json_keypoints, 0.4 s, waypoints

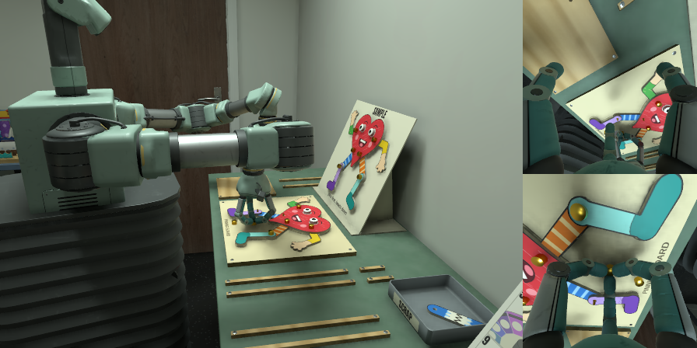R 432 10 13, -1 0 -100, -80 60 1, 9, tips 0 -13 132, 11 6 132, -11 6 132. L 555 211 95, 0 0 -100, 98 -21 0, 142, tips 0 79 146, 68 -39 147, -68 -39 147. Base. Camera 118 -885 477, 33 89 -32, 94 -35 0
{"right": {"points": [432.8, 9.7, 132.8, 443.8, 1.4, 12.7, 420.4, 18.9, 12.9], "thumb": [0.0, -12.5, 132.1], "index": [10.9, 6.3, 132.0], "middle": [-11.1, 6.2, 132.0]}, "left": {"points": [554.5, 210.5, 215.4, 633.7, 193.6, 95.4, 475.6, 227.8, 95.3], "thumb": [0.0, 79.1, 146.4], "index": [68.3, -39.4, 146.7], "middle": [-68.3, -39.1, 146.6]}, "base": [0.0, 0.0, 0.000]}

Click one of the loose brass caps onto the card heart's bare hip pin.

{"right": {"points": [484.5, 16.7, 162.4, 491.8, 11.9, 42.3, 475.7, 23.8, 42.5], "thumb": [0.0, -10.5, 131.0], "index": [7.8, 4.8, 130.3], "middle": [-7.4, 3.8, 129.2]}, "left": {"points": [553.7, 209.9, 216.2, 633.4, 193.5, 96.5, 474.9, 227.3, 96.0], "thumb": [0.0, 79.0, 146.4], "index": [68.5, -39.0, 146.5], "middle": [-68.3, -39.4, 147.1]}, "base": [-0.2, 0.0, 0.000]}
